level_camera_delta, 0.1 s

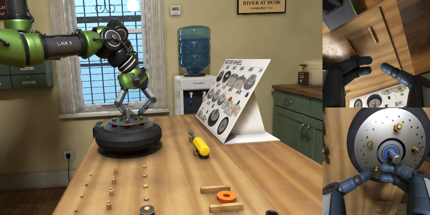R -87 176 824, 0 100 0, -96 0 -29, 14, tips 0 -16 129, 12 15 131, -12 14 131. L -139 116 1152, 0 100 0, 42 0 91, 16, tips 0 17 129, 12 -16 131, -12 -16 131. Base. Camera 284, -1 18 98, 100 4 0

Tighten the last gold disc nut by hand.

R500500500500500500499t500500500i500500500m500500500 L500500500500500500501t500500500i500500500m500501500 B500500500
